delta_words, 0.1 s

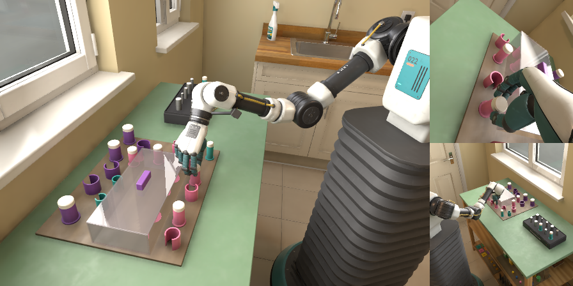R -33 549 687, 1 100 0, -39 0 -92, 25, tips 15 23 124, 24 63 126, 6 64 125, -10 41 66, -21 39 59. Base. Camera 616, 3 55 83, 100 -5 0

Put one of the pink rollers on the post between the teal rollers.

R up 6 away 1 close 15t501510499i499494499m500498499r500500497l501500497 B500500500
